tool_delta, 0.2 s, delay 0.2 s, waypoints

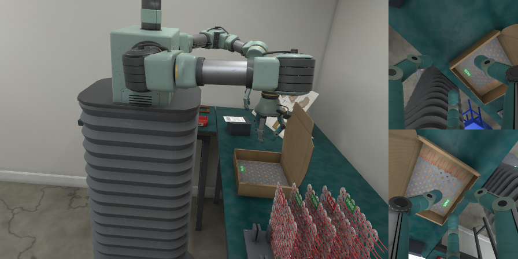R 284 422 926, 6 100 0, -100 6 6, 39, tips 0 -27 147, 23 14 147, -24 14 147. L 297 412 1244, 7 100 0, 97 -7 -22, 69, tips 0 43 147, 37 -21 147, -37 -21 147. Base. Camera 661, 3 41 91, 100 -7 0

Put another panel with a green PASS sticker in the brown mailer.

R559490475500501500488t500503499i497498499m505497498 L500500500500501500500t500500500i500500500m500500500 B500500500
